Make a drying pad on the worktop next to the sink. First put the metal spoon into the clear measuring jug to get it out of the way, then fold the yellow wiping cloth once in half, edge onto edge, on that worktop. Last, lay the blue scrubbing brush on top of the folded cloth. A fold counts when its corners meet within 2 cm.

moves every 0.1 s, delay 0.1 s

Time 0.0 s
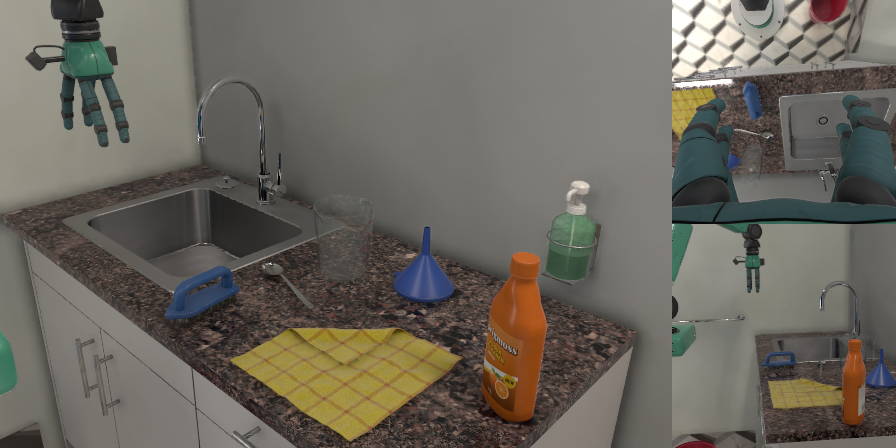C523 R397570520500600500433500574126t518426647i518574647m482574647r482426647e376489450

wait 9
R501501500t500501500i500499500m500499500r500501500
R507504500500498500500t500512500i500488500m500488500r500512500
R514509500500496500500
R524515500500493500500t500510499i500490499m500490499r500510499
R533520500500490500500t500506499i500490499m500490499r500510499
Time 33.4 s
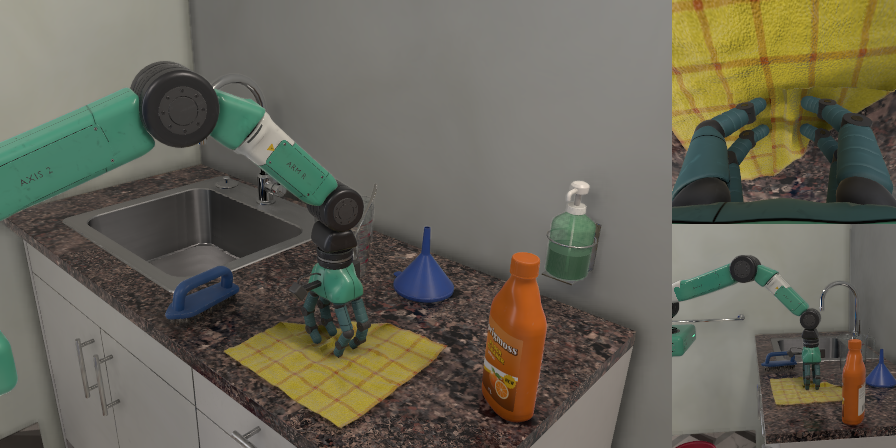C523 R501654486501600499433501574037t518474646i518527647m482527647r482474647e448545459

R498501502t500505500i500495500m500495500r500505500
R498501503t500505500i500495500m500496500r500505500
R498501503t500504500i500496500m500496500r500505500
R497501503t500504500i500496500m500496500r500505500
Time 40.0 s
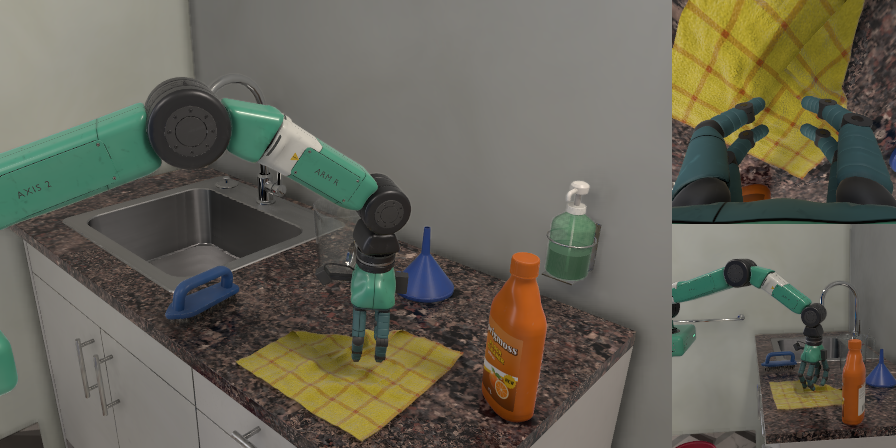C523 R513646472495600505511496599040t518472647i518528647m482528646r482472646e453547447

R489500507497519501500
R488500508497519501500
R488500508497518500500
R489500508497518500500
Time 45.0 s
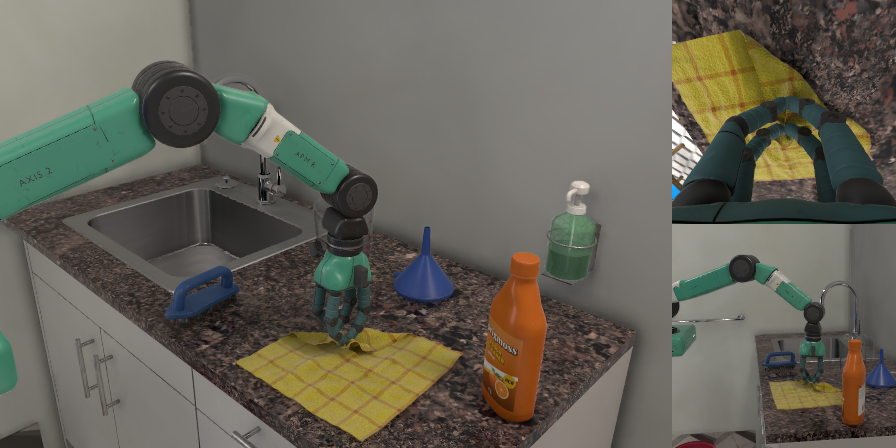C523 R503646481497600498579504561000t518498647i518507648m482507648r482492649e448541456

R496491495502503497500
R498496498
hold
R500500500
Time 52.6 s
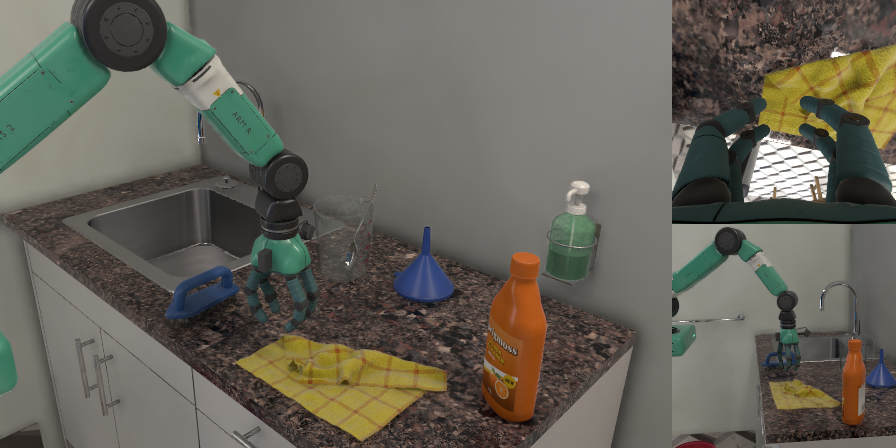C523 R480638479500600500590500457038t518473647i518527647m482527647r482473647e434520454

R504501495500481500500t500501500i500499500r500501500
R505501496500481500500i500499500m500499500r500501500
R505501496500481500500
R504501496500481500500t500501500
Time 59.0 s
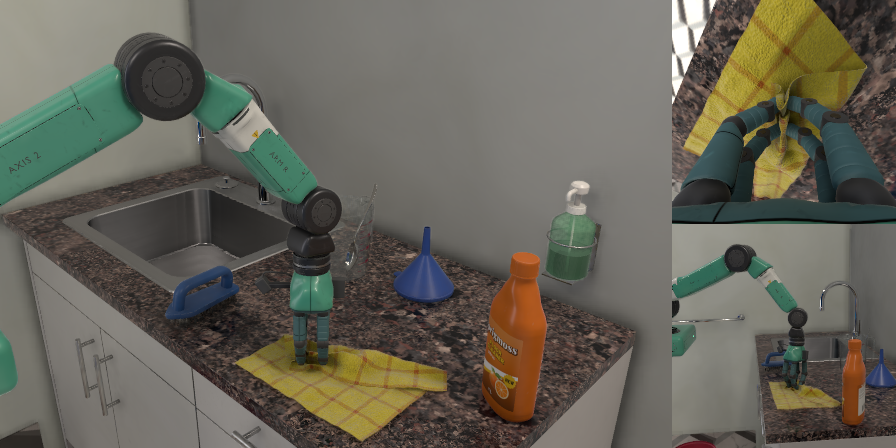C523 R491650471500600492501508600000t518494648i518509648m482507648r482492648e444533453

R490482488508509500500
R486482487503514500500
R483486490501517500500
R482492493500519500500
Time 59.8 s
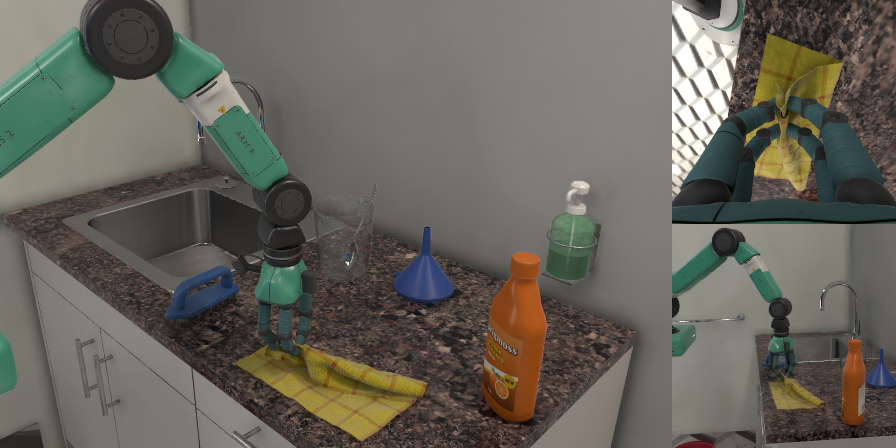C523 R481644468500600500546500589000t518494648i518509648m482507648r482493648e438522449

R492508512500517500500
R492508511500516500500t501536474
R494506508500511500500
R497504505500507500500
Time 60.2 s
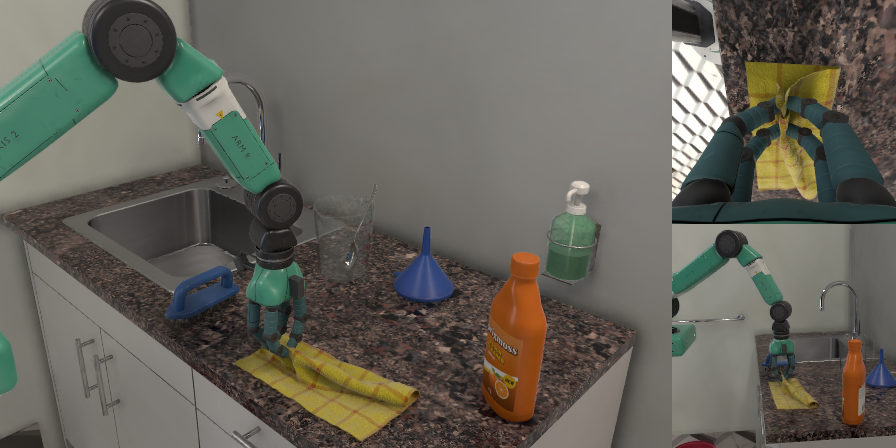C523 R477647472500600500564500577000t518494648i518509648m482507648r482493648e438523452

R499502502
hold
hold
R499504501
R500508502500501500500
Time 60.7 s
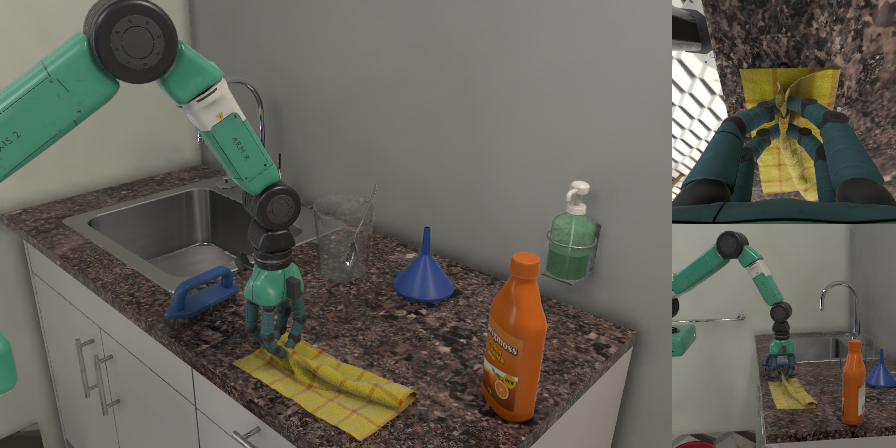C523 R477648473500600500566500575000t518494648i518509648m482507648r482493648e438524453

R500511502
R500511502
R500510502
R500509502
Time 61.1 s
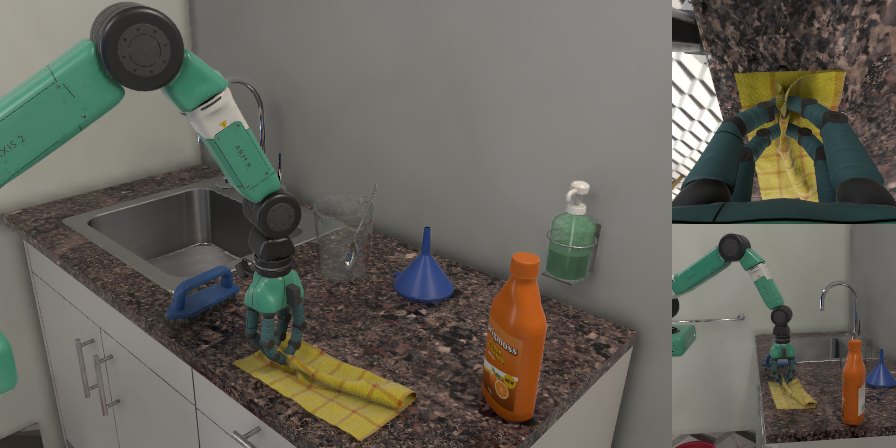C523 R477652474500600500567500574000t518494648i518509648m482507648r482493648e439527454

R500506501
hold
hold
hold
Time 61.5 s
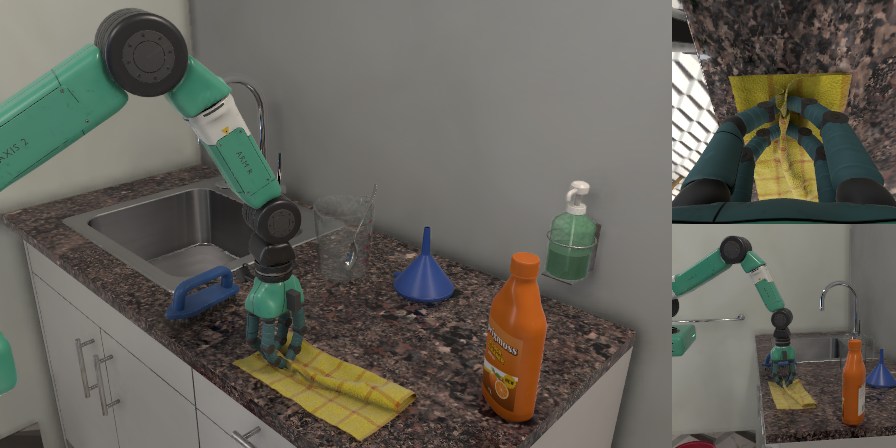C523 R477654474500600500567500574000t518494648i518509648m482507648r482493648e440528455

Rt501531478i500456466m500458467r500542467
Rt501510491i500479486m500482486r500519486
Rt501483499i500511498m500514498r500487498
Rt501474500i500525500m500526500r500475500
Rt500472501i500530501m500529501r500470501
R500500500t500480500i500519501m500518501r500482501
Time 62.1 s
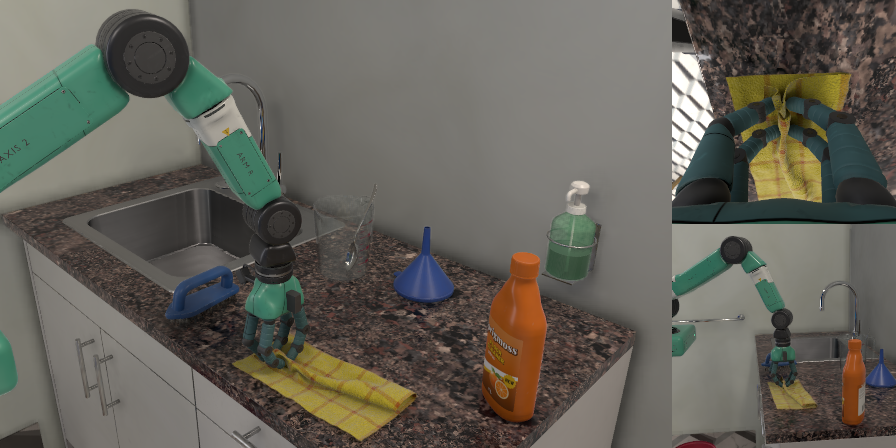C523 R477654474500600500567500574031t519475647i518522646m482523646r482478646e440528455

Rt500489499i500510500m500506500r500492500
Rt500499500i500505500
Rt500508500i500491499m500490499r500509499
Rt500520496i500473493m500475493r500526493
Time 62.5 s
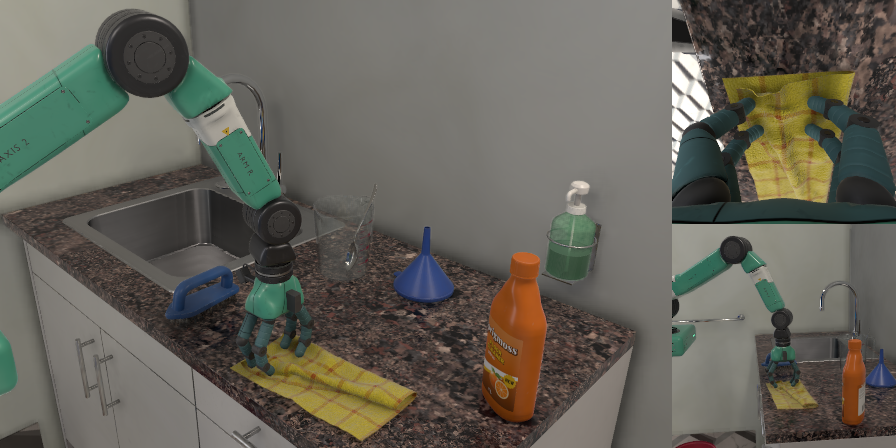C523 R477654474500600500567500574057t519462646i518535646m482533646r482466646e440528455

Rt500530491i500458484m500461484r500540484
Rt500524492i500467486m500469487r500531487
Rt500510499i500488498m500489498r500511498
Rt500501502i500501504m500496502r500504502
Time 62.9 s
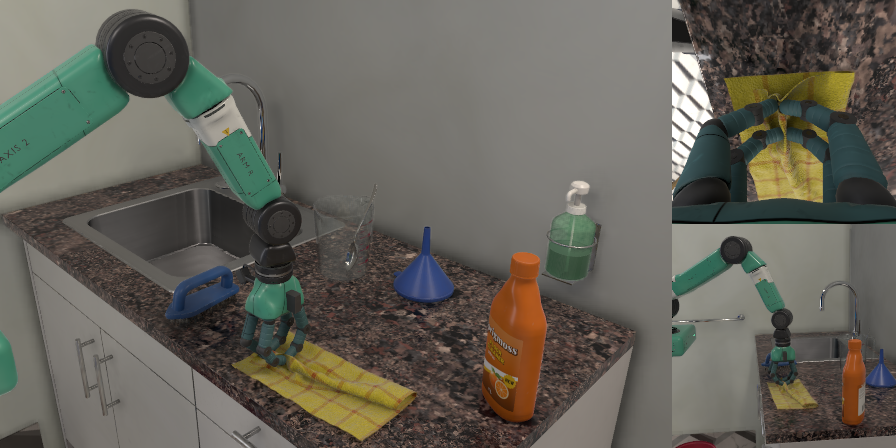C523 R477654474500600500567500574000t518487640i518503637m482507639r482492639e440528455

Rt500499503i500504505m500499503r500501503
Ri500505504m500500502r500500502
Rt500499502i500504503m500501502r500499502
Rt500499501i500503502m500501501
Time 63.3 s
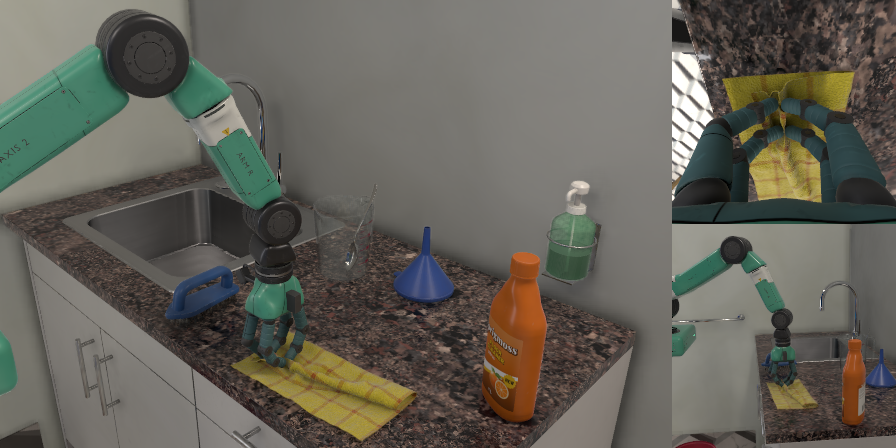C523 R477654474500600500567500574004t519486644i518507643m482508644r482492643e440528455

Rt500499501i500503502m500502501r500498501
Rt500499501m500502501r500498501
Rt500499501i500502501
Rt500499501i500502501m500502501r500498501
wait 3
R500500500
R500499500
hold
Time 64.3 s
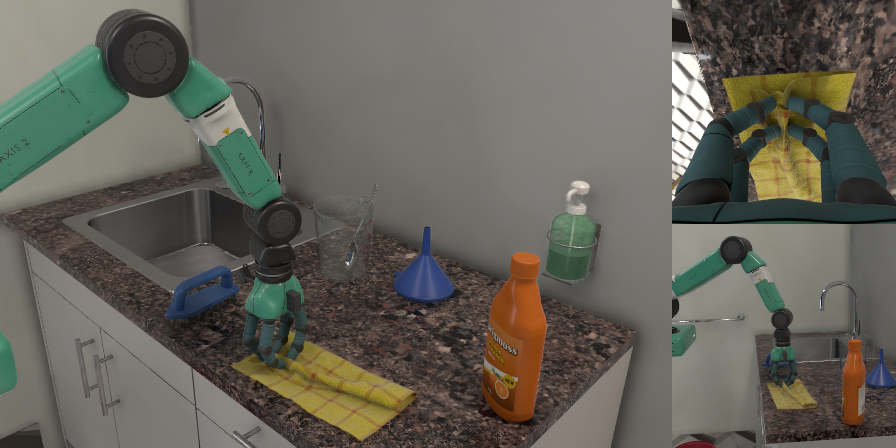C523 R477654474500600500567500574010t519485646i518511646m482512646r482488646e440528455

Ri500501501
Rr500499501
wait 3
R500499500r500501500
hold
R500499500
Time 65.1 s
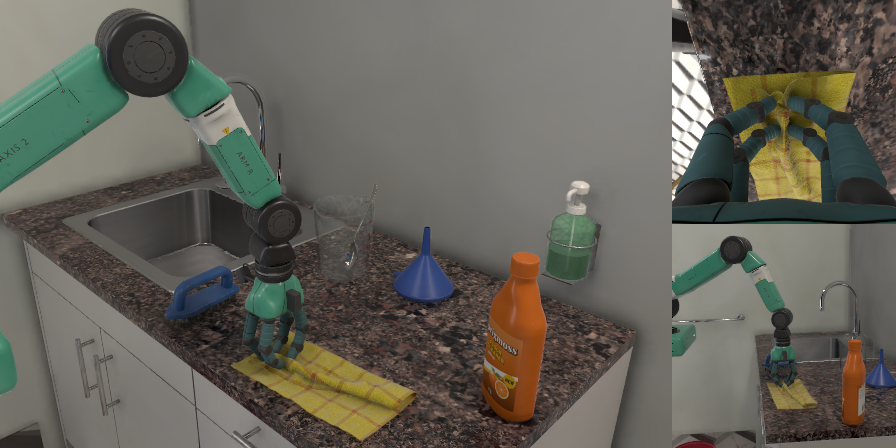C523 R477654474500600500567500574011t519484646i518512647m482512646r482488646e440528455

Rt500490500i500514500m500514501r500487500
Rt500483500i500521500m500521501r500479500
Rt500485500
hold
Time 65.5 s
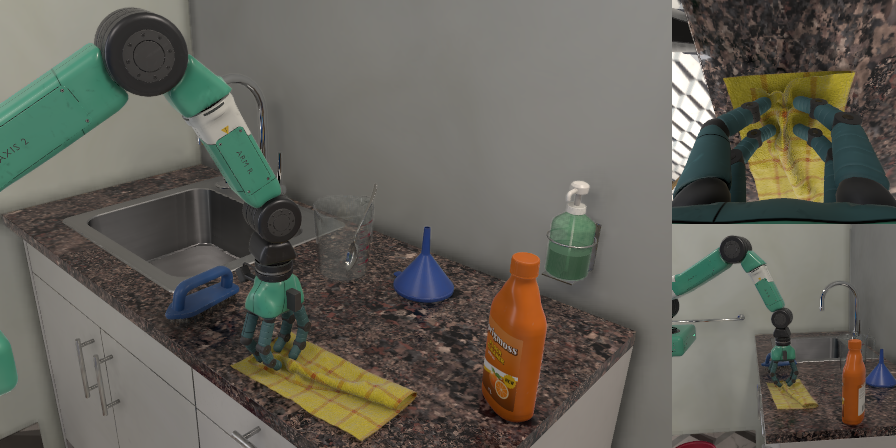C523 R477653474500600500567500574038t519472646i518526647m482526647r482474647e440528455

hold
hold
R500492500t500502500i500498500m500497500r500502500
R501483499t500510500i500495500m500495500r500505500
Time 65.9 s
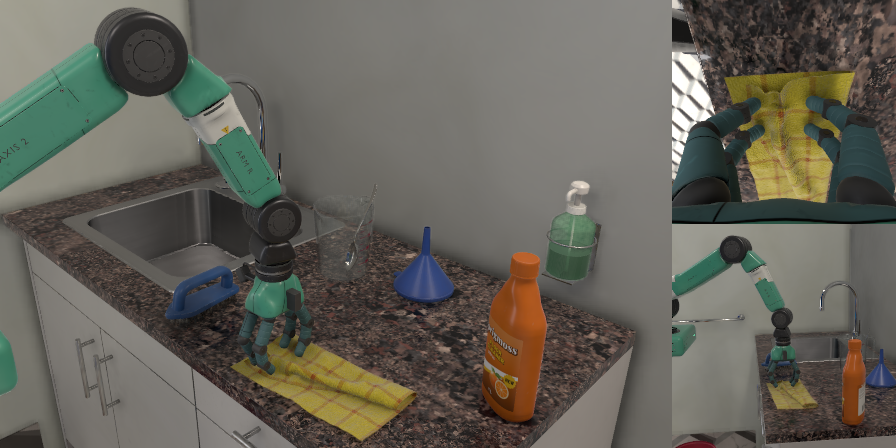C523 R477653474500600500567500574049t519467646i518532647m482532647r482467646e439527455

R506477496m500495500
R513477492500499500500t500505500i500495500m500495500r500505500
R524484485500497500500t500502500i500495500m500495500r500505500
R534492478500495500500i500495500m500496500r500505500
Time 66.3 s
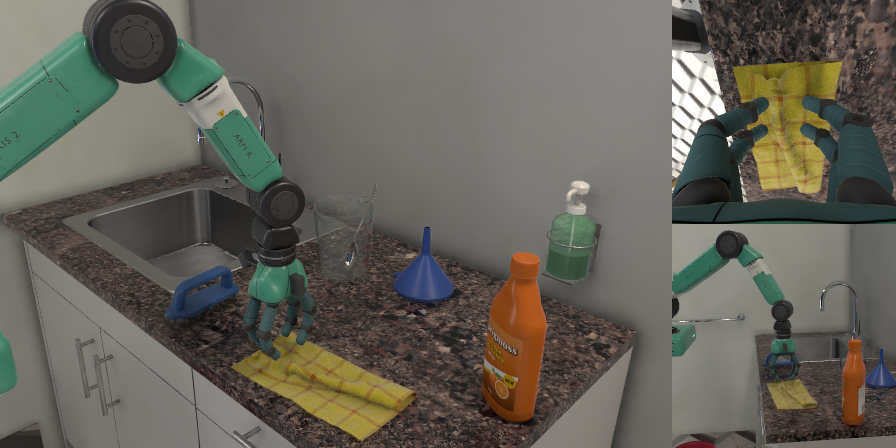C523 R481644472500600500566500575035t519476646i518527647m482526647r482473647e438523450

R540499474500494501500t500507499i500491498m500491498r500508498
R542501474500494500500t500501500i500499500m500499500r500501500
R542502474500494500500t500499500i500501500r500500501
R542501474500493500500r500498501
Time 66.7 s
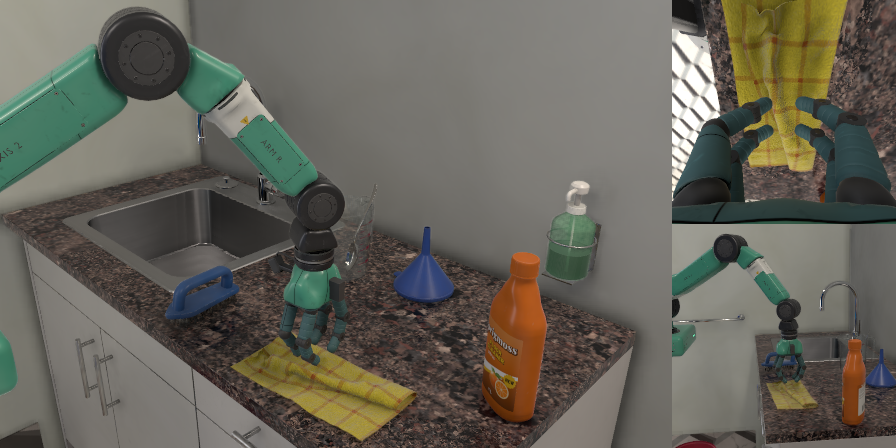C523 R498643461500600500559500580026t519479646i518521646m482521646r482478646e446530442

R540501474500493500500
R536501477500494499500
R527501483499495499500
R518500489499497499500
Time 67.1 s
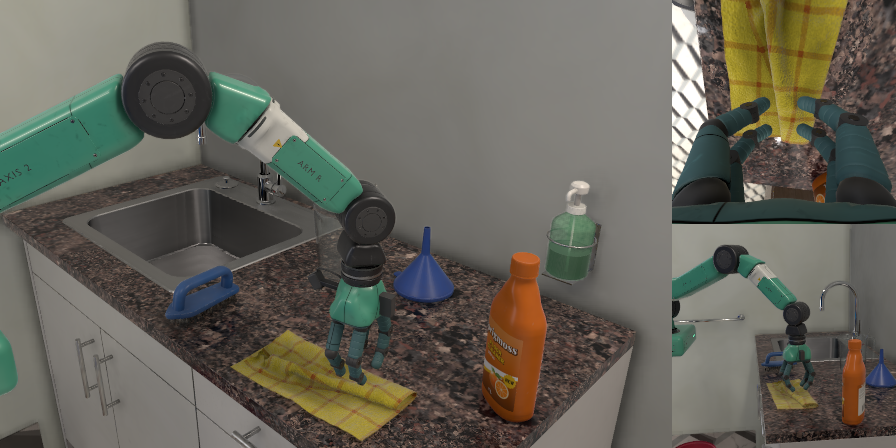C523 R514644450500600500552500586030t519477646i518523646m482523647r482477647e453539436

R509500495
hold
R500500500500500500500
hold
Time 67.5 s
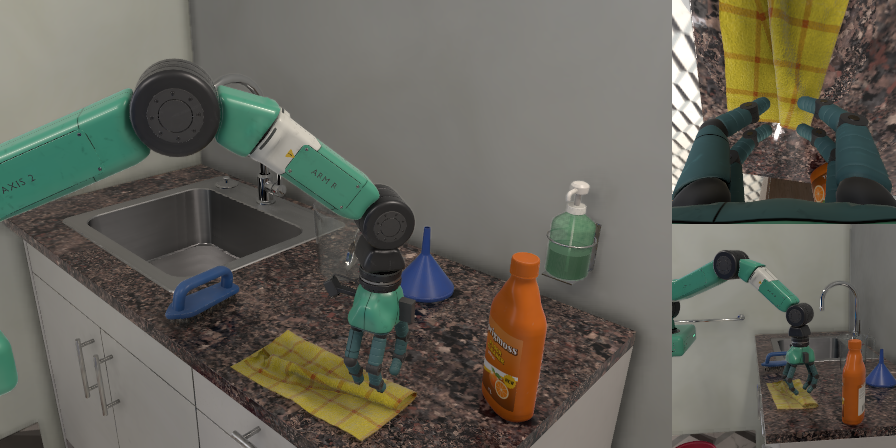C523 R517644448500600500550500587030t519477646i518523646m482523647r482477647e454541435

hold
R502507501503500499500t500503500i500497500m500497500r500503500
R503514501505500497500t500507498i500490497m500489497r500511497
R503518500504500497500t500502500i500497500m500497500r500503500
R502515500t500508498i500489497m500488496r500512496
